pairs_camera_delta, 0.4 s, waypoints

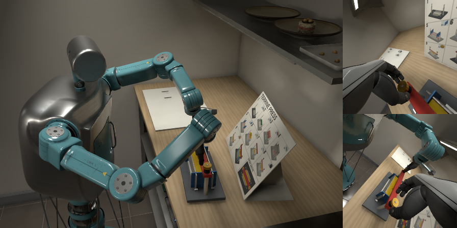R 101 148 1091, 9 87 49, -1 -49 87, 40, tips 15 19 124, 24 74 125, 6 74 125. L 105 63 1367, 1 87 50, -9 50 -86, 36, tips 15 -21 124, 24 -72 125, 6 -72 125. Base. Camera 893, 0 -87 -50

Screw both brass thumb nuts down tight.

R: position x=+27 y=+12 z=+39 rotation rx=-0.8 ry=-16.6 rz=-4.9 grip=-1 thumb thumb_x=+0 thumb_y=+0 thumb_z=+1 index index_x=-1 index_y=+0 index_z=+0 middle middle_x=+0 middle_y=+0 middle_z=+0 | L: position x=+0 y=+0 z=+0 grip=-1 thumb thumb_x=-1 thumb_y=+0 thumb_z=+0 index index_x=+1 index_y=+1 index_z=+0 middle middle_x=+0 middle_y=+0 middle_z=+0
